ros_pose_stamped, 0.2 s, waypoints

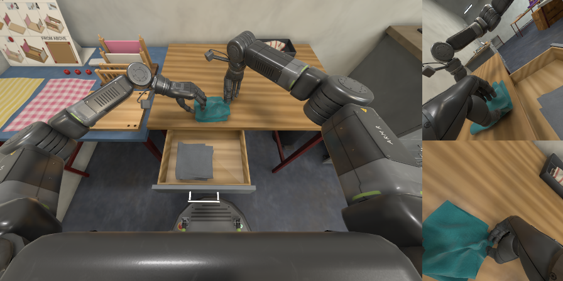R 594 -73 822, -47 3 -88, 88 0 -47, 11, tips 15 33 124, 21 59 125, 4 60 125, -12 61 122, -27 63 109. L 505 57 854, 3 -35 -94, -6 93 -35, 27, tips 15 -26 124, 21 -68 125, 4 -67 125, -13 -68 122, -28 -70 109. Base. Head 0 54. Camera 120 1 1288, 49 0 -87, 0 -100 0
right_pose: {position: {x: 0.5939, y: -0.0733, z: 0.8223}, orientation: {x: -0.689, y: -0.683, z: 0.159, w: 0.182}}
right_gripper: {position: 0.0110}
right_thumb: {thumb_x: 0.0145, thumb_y: 0.0334, thumb_z: 0.1240}
right_index: {index_x: 0.0213, index_y: 0.0589, index_z: 0.1252}
right_middle: {middle_x: 0.0041, middle_y: 0.0600, middle_z: 0.1250}
right_ring: {ring_x: -0.0123, ring_y: 0.0611, ring_z: 0.1216}
right_little: {little_x: -0.0274, little_y: 0.0630, little_z: 0.1093}
left_pose: {position: {x: 0.5052, y: 0.0575, z: 0.8541}, orientation: {x: -0.030, y: 0.983, z: -0.179, w: 0.010}}
left_gripper: {position: 0.0265}
left_thumb: {thumb_x: 0.0151, thumb_y: -0.0259, thumb_z: 0.1241}
left_index: {index_x: 0.0212, index_y: -0.0677, index_z: 0.1251}
left_middle: {middle_x: 0.0037, middle_y: -0.0671, middle_z: 0.1249}
left_ring: {ring_x: -0.0126, ring_y: -0.0678, ring_z: 0.1218}
left_little: {little_x: -0.0275, little_y: -0.0697, little_z: 0.1088}
base: {forward: 0.0000, left: 0.0000, turn_left: 0.000}
head: {pan: 0.000, tilt: 0.949}

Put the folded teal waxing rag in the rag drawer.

right_pose: {position: {x: 0.5933, y: -0.0726, z: 0.8212}, orientation: {x: -0.689, y: -0.684, z: 0.157, w: 0.180}}
right_gripper: {position: 0.0138}
right_thumb: {thumb_x: 0.0146, thumb_y: 0.0332, thumb_z: 0.1241}
right_index: {index_x: 0.0211, index_y: 0.0655, index_z: 0.1268}
right_middle: {middle_x: 0.0040, middle_y: 0.0605, middle_z: 0.1251}
right_ring: {ring_x: -0.0123, ring_y: 0.0612, ring_z: 0.1217}
right_little: {little_x: -0.0275, little_y: 0.0632, little_z: 0.1093}
left_pose: {position: {x: 0.5090, y: 0.0501, z: 0.8654}, orientation: {x: -0.138, y: 0.970, z: -0.197, w: 0.040}}
left_gripper: {position: 0.0269}
left_thumb: {thumb_x: 0.0148, thumb_y: -0.0251, thumb_z: 0.1241}
left_index: {index_x: 0.0212, index_y: -0.0684, index_z: 0.1247}
left_middle: {middle_x: 0.0038, middle_y: -0.0676, middle_z: 0.1246}
left_ring: {ring_x: -0.0121, ring_y: -0.0677, ring_z: 0.1217}
left_little: {little_x: -0.0274, little_y: -0.0697, little_z: 0.1087}
base: {forward: -0.0005, left: 0.0001, turn_left: 0.000}
head: {pan: 0.016, tilt: 0.947}
